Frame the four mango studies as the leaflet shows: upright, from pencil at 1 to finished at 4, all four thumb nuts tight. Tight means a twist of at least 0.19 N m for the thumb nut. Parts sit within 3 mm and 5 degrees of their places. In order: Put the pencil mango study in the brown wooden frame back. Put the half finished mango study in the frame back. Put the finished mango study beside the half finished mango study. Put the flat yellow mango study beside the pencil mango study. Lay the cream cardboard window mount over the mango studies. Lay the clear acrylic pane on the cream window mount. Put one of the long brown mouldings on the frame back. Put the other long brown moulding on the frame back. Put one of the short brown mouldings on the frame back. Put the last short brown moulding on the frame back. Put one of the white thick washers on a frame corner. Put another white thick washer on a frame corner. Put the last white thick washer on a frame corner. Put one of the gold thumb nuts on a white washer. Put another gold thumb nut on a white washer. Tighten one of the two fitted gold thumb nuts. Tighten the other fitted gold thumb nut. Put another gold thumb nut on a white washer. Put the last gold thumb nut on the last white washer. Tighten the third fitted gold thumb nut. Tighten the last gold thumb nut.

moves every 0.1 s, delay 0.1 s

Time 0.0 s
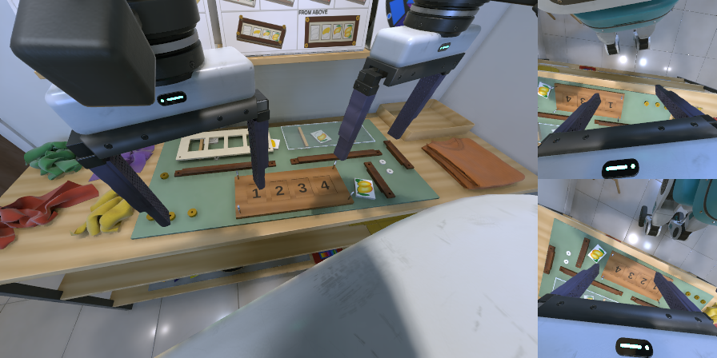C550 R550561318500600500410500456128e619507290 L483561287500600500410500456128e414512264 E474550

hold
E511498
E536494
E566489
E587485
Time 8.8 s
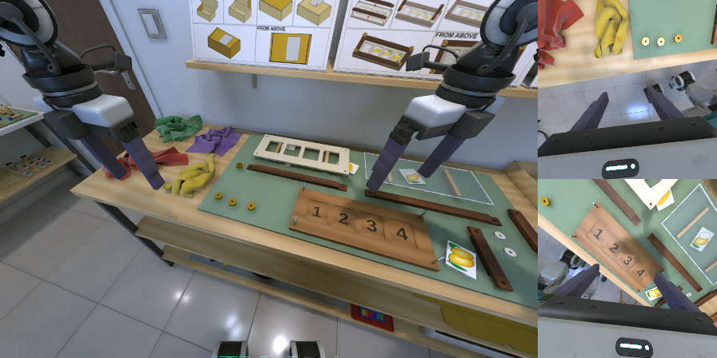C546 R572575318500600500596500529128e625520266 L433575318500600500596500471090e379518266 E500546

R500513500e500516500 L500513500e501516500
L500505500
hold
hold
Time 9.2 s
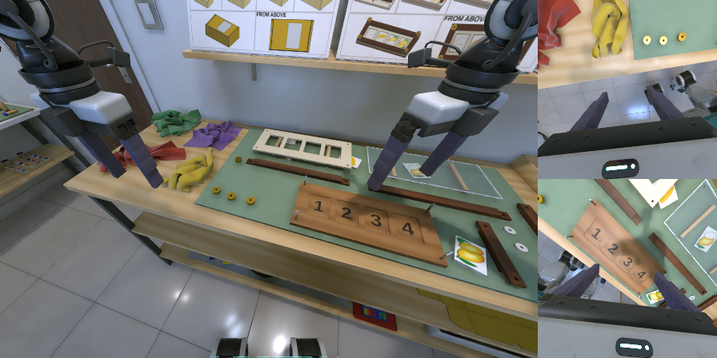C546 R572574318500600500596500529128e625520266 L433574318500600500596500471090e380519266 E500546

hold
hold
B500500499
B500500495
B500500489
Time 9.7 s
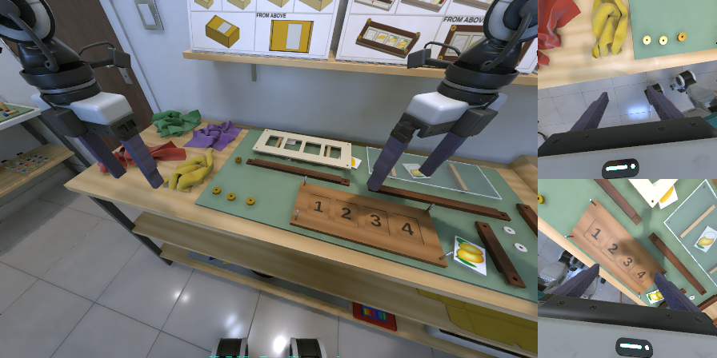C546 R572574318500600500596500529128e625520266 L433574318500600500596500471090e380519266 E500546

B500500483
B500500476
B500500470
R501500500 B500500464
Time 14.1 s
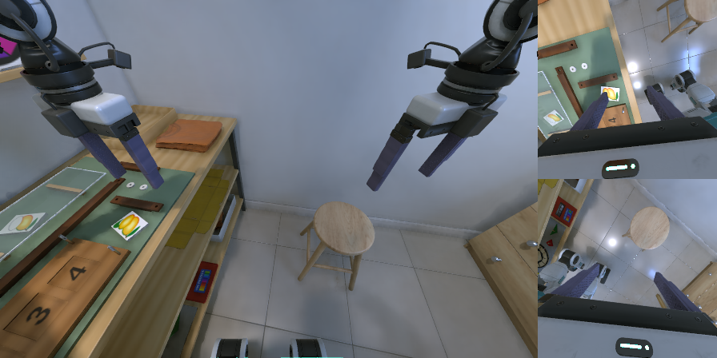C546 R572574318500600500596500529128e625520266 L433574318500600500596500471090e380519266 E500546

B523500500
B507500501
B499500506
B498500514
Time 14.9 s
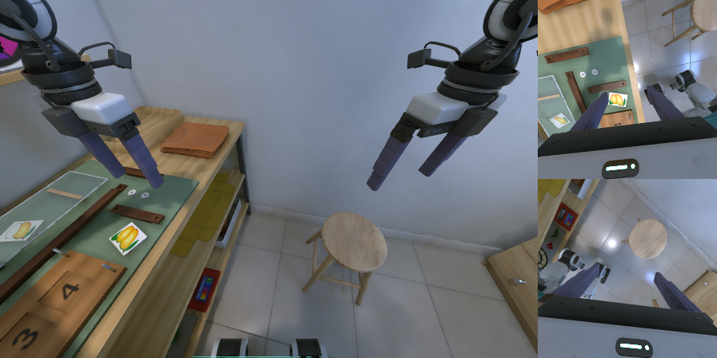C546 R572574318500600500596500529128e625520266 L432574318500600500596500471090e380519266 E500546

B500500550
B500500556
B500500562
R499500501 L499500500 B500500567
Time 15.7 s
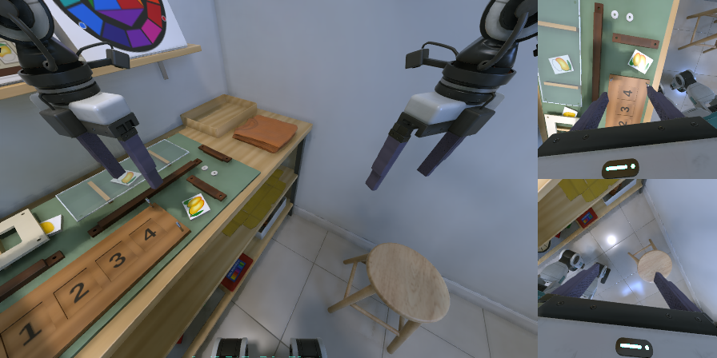C546 R572574318500600500596500529128e625520267 L432574318500600500596500471090e379519266 E500546

L500500499 B500500582
B500500583
B500500583
B500500583
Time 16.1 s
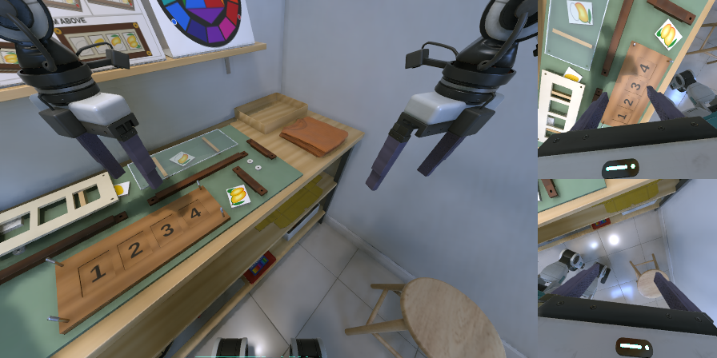C546 R572574318500600500596500529128e625520267 L432574318500600500596500471090e379519266 E500546

B500500582
B500500580
B500500577
B500500573
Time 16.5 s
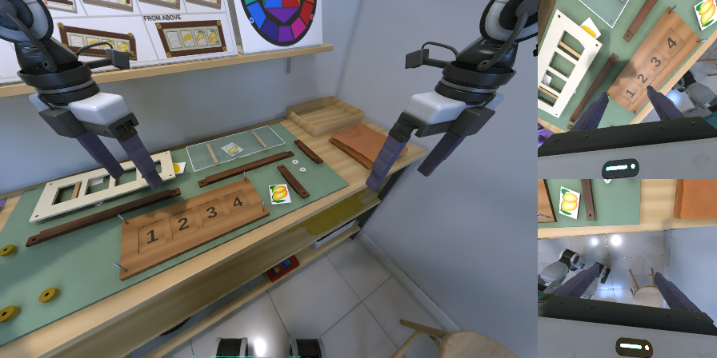C546 R572574318500600500596500529128e625520267 L432574318500600500596500471090e379519266 E500546

B500500569
B500500565
B500500560
B500500554
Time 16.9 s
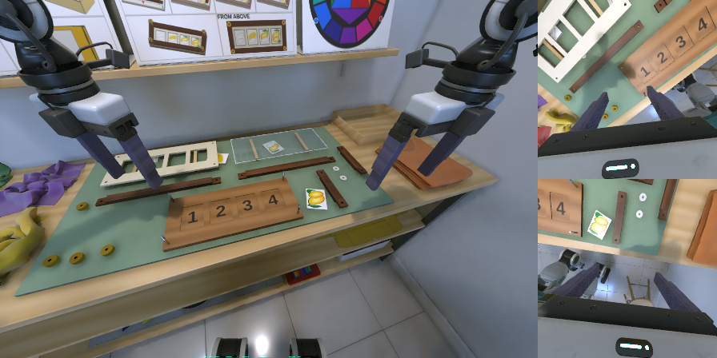C546 R572574318500600500596500529128e625520267 L432574318500600500596500471090e379519266 E500546

R501500500 L501500501500500500500 B500500548
B500500541
B500500534
B500500527
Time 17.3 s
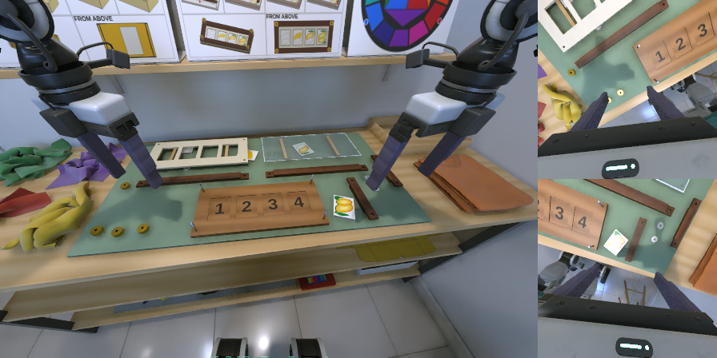C546 R572574318500600500596500529128e625520267 L432574318500600500596500471090e379519266 E500546

R501500499 B500500520
B500500512
L501500500 B501500504
B510500500
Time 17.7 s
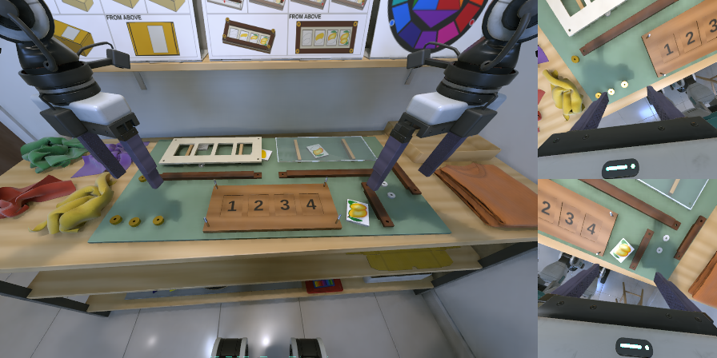C546 R573574318500600500596500529128e625520266 L432574318500600500596500471090e380519266 E500546

B524500500
B533500500
B530500500
B517500500
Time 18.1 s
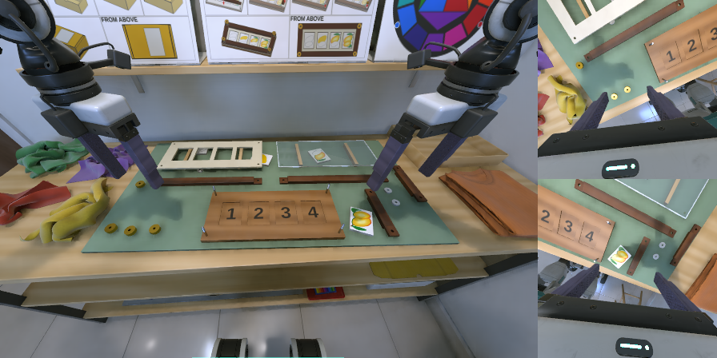C546 R572574318500600500596500529128e625520266 L433574318500600500596500471090e380519266 E500546

hold
hold
hold
hold
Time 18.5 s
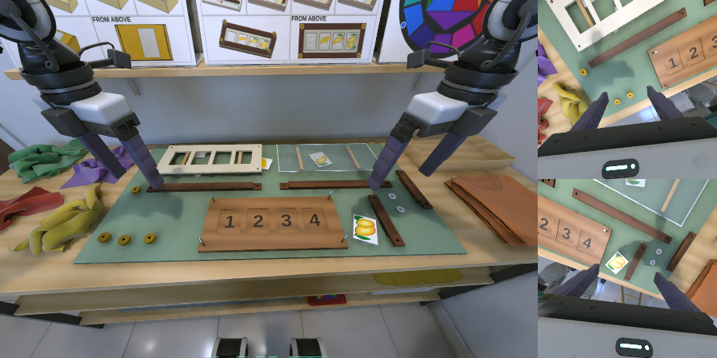C546 R572574318500600500596500529128e625520267 L433574318500600500596500470090e380519267 E500546

hold
hold
R498504510503501501472 L503504510503499499500
R494509523506502502500 L507509523506497498460
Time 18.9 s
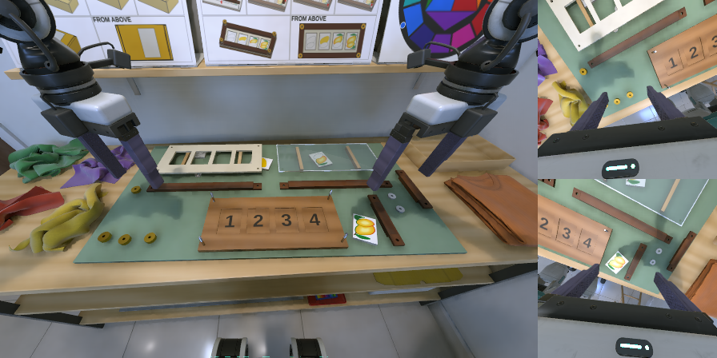C546 R572574319500600501596500529128e625520266 L433574319500600501596500471090e380519266 E500546

R490516540509504503500 L512517540510494497460
R487521555513506503500 L516522555515492497460
R486523561516506503500 L519524562517491497460
R486522561517506504500e489508516 L519524564518491497474e515506521
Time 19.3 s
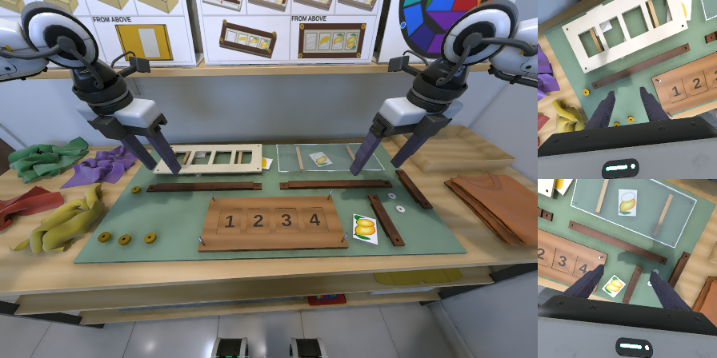C546 R568582337497599516597500522100e622523272 L438582338503598518598500480050e383521272 E500546

R486522562518506504500e487508517 L518524564519491497500e517507521
R486523564518507503500 L518523563519491498500e519510522
R486524565518507503500 L516521557517492498500e520512522
R486523565519506502500 L514517549515493499500e519511519
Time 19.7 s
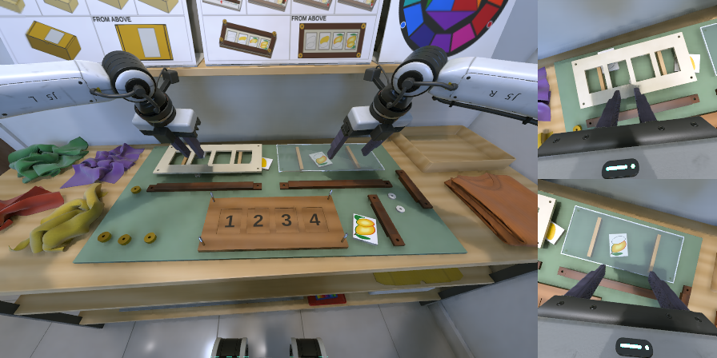C546 R562591364495592539599500513100e616527280 L446592365502591542600501494032e391524282 E500546

R487520559518506501500 L511512538512494499500e517508515
R489516551515505501500 L508509528510496499500e513507511
R493511539510503501500 L504506518507498500500e508506507
R496506530506502501500 L503503510504499500500
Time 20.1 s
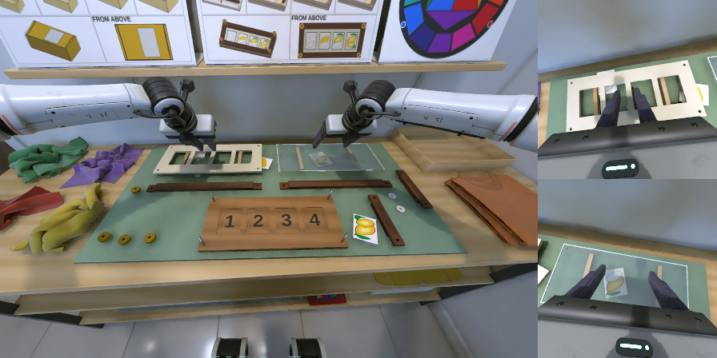C546 R557600388497581558600499505100e606533290 L450598380499583556600500501032e398528289 E500546

R497502525505501501500 L501501505
R498501523
R499502522502501500500
R498502522502501500500
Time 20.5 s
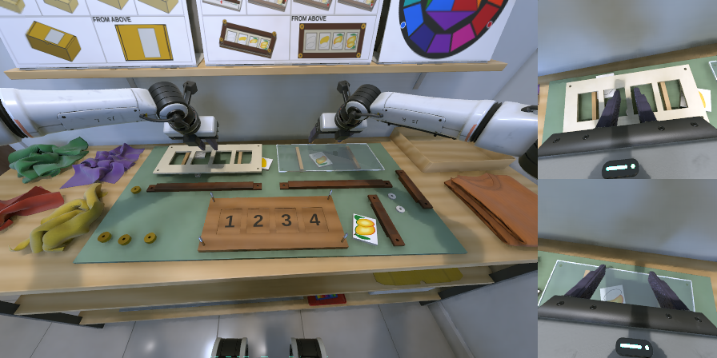C546 R556601399498578562600500504100e599537294 L451598382499582557600500502032e400529290 E500546

R498501517502501500500
R499501511
hold
R500500502501500500500
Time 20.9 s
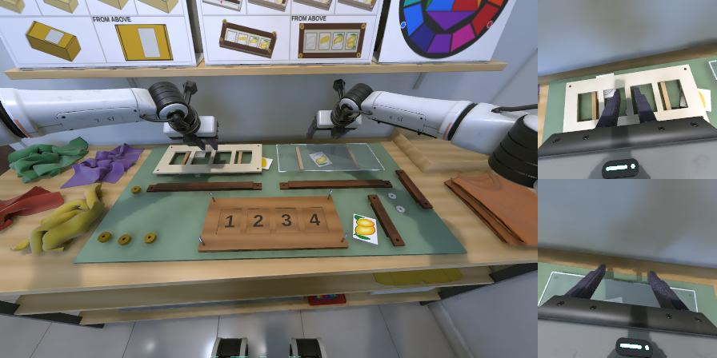C546 R555602405498577564600500502100e592539297 L451598382499582557600500502032e400529290 E500546

hold
hold
hold
L500505500
L500511499
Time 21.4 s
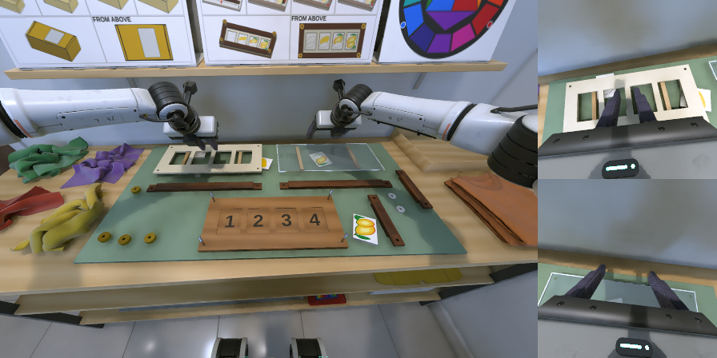C546 R555602406498577564600500503100e592539297 L451598382499582557600500502032e400529290 E500546

L500517499
L501518499
L501514500
L500509500
